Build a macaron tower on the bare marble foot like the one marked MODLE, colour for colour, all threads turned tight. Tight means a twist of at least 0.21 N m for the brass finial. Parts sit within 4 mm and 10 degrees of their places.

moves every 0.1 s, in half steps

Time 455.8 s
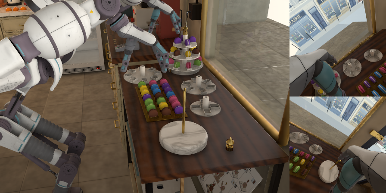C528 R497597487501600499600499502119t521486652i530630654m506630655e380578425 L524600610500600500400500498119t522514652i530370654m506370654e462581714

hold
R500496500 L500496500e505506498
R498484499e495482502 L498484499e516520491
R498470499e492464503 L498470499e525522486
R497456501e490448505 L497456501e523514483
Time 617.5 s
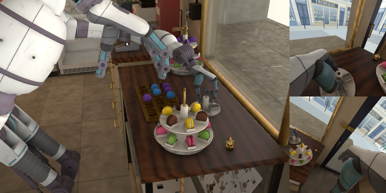C528 R491565403500600500600500502119t521486652i530630654m506630655e400596368 L568665543491582443401500516015t521467653i523419655m509446592e472614665

Lt500501500i501505500
Lt500499500i500502500
Lt501492498i501508498m500500499
Lt501482495i502515495m500501496
Lt502478494i503519493
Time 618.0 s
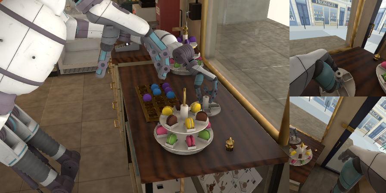C528 R491565403500600500600500502119t521486652i530630654m506630655e400597368 L568665543491582443401500516009t521465653i524423655m509446590e472614665

Li503519493m500500496
L500486500t502479494i503520493m500500496
L498464499500498500500m500500496
L497438497500496500500m500500496
L495420492e507464503
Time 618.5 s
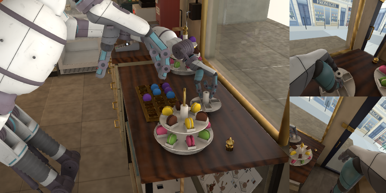C528 R491565404500600500600500502119t521486652i530630654m506630655e400596368 L568659543492582443401500514009t521464653i524424654m509446584e472612665

L488406481500496500500m500500496e511456498
L482394469502494501500e515452493
L473390453502494501500e520454486
L467388440500494500500m500499498e529452475
L460392429500494500500e531452469
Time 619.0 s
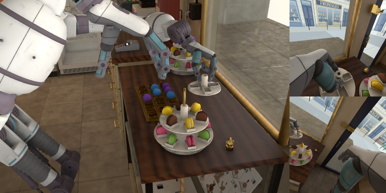C528 R491565404500600500600500502119t521486652i530630654m506630655e400597368 L562630532495582443400500509009t521464653i524424654m509446580e476600663

L454396423500494500500e535452460
L450402417500494500500e535452453
L448410412500492500500e539452442
L446420407502492501500e540454434
L443436401502492501500e542458422
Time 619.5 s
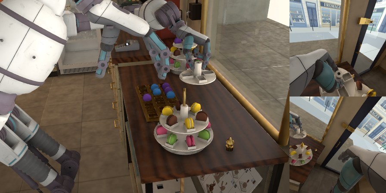C528 R491565404500600500600500502119t521486652i530630654m506630655e400597368 L550608510499582443400500502009t521464653i524424654m509445579e485588650

L444448400500492500500e539462419
L445466402500492500500e537470420
L450480412500494500500e531478424
L456498425500494500500e525490435
L466506442500492500500e519496445
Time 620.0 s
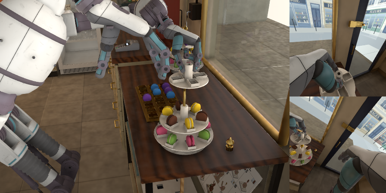C528 R491565403500600500600500502119t521486652i530630654m506630655e400596368 L538601487503582443400500495009t521464653i524424654m509445579e494581631

L473518458500492500500e513500454
L483514472
L492508488500498500500
hold
hold
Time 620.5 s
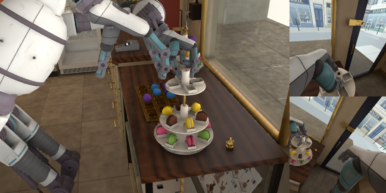C528 R491565403500600500600500502119t521486652i530630654m506630655e400597368 L535604483504582443400500492009t521464653i524424654m509445579e496582624

hold
L500500500
L501504498500504500500
L500510500500508500500t503479494i503519494m500499499
L502512501
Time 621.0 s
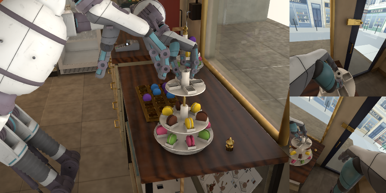C528 R491565403500600500600500502119t521486652i530630654m506630655e400597368 L535605482503582443400500495010t521464653i524424655m509445579e496583625

L501512503
L500512500
L498512499
L498512499
L500512500
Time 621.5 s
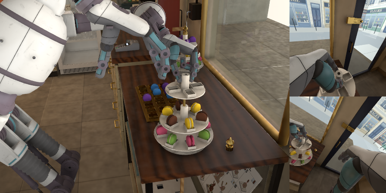C528 R491565403500600500600500502119t521486652i530630654m506630655e400597368 L535608483502582443400500496010t522464653i524423655m509444578e496585626

L502512501
L500510500
L500510500
L500512500
L500512500
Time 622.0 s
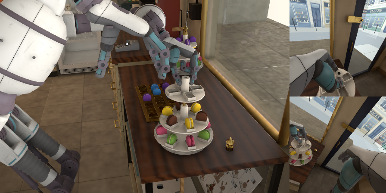C528 R491565403500600500600500502119t521486652i530630654m506630655e400597368 L535611483502582443400500496010t522464653i524424655m509444578e496587626

L500510500
hold
hold
hold
L500516500500504500500e499504504
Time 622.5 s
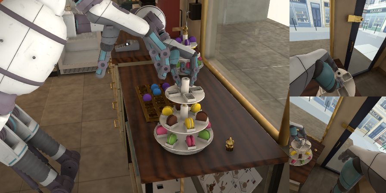C528 R491565403500600500600500502119t521486652i530630654m506630655e400597368 L535612483502582443400500496010t522464653i524424655m509444578e496588626

L502536501e498516512
L501552503500504500500e496528509
L500550500e497532503
L500540500e497524503
L500532500e498520499
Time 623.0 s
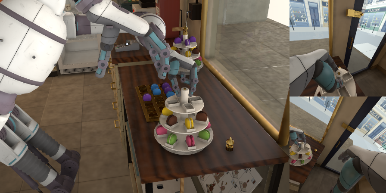C528 R491565404500600500600500502119t521486652i530630654m506630655e400597368 L535624483501582443400500498010t522464653i524424655m509444578e495593627

Le499510502
L502506501
L502500501
hold
hold
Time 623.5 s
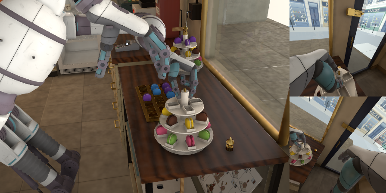C528 R491565403500600500600500502119t521486652i530630654m506630655e400597368 L535625483501582443400500498010t522464653i524424655m509444578e495595627

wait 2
Lt501486496i502513496
Lt500497499i500503499
Lt500501500i500499500
hold
Li500499500
Lt500501500i500499500
Lt500503500i499496500
Lt500507500i499491500m500501505
Lt500507500i499491500m500502509
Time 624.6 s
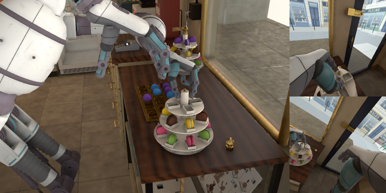C528 R491565403500600500600500502119t521486652i530630654m506630655e400597368 L535625483501582443400500498019t522470653i523418655m509445580e495595627

Lt499503500m500501510
Lm500500508
Lt500499500m500500503
L499494504t500499500m500500503
L500474517
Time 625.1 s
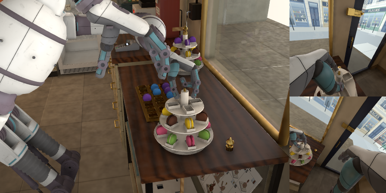C528 R491565403500600500600500502119t521486652i530630654m506630655e400597368 L535625483501582443400500498024t521473653i522412655m509446591e495595628

L502458535502504501500
L502456550507518498500m500500501e485460552
L503476561515536499500e479458561
L507510571520550497500e473472571
L510538574523556496500
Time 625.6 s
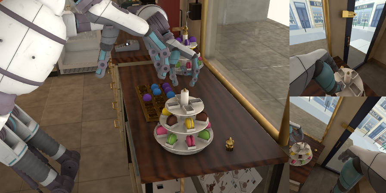C528 R490565404500600500600500502119t521486652i530630654m506630655e400597368 L535618496491587452402500519023t521473653i522412655m509446592e491587640

L510556574524558492500
L508554569523560490500
L502560567521560489500
L500560562520560486500e482514532
L501564560519560484500e484518526
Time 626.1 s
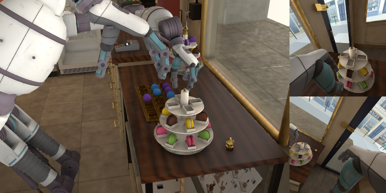C528 R491565403500600500600500502119t521486652i530630654m506630655e400597368 L536633514481596478424500565023t521473653i522412655m509446592e485589651

L499566553518560481500e489520517
L499574547514560480500e491532514
L498570538512558479500
L498564529510552480500
L496556522507544481500
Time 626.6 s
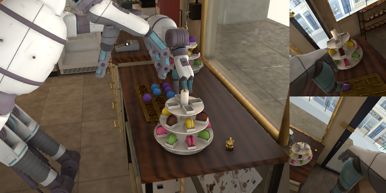C528 R491565404500600500600500502119t521486652i530630654m506630655e400597368 L536651526493600497465500594023t521473653i522412655m509446592e482597654

L497544514506534485500
L499528508504522491500
L501512503501512496500
hold
L500500500
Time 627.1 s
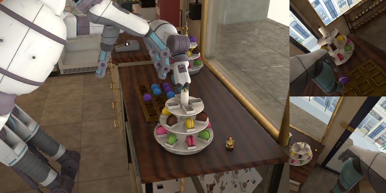C528 R491565403500600500600500502119t521486652i530630654m506630655e400597368 L536657529500600500483500599023t521473653i522412655m509446592e482601654

hold
Lt500499500i500501500
L499504497t500496500i500505500
L499508497t500495500i500506500
L499510497t500499500i500502500
L501510498t500492498i501509498m500500499e500498500
